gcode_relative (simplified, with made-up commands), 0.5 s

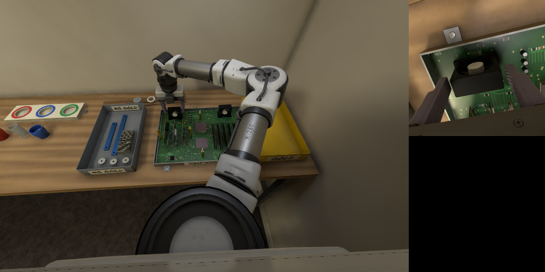R 778 118 882, 1 0 -100, 2 -100 0, 73. Base. Head -2 54. Camera 243 -3 1411, 58 -2 -81, -4 -100 0

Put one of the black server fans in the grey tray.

G91 G1 X0.0 Y0.0 Z0.0 A0.0 B0.1 C0.0 S48.7
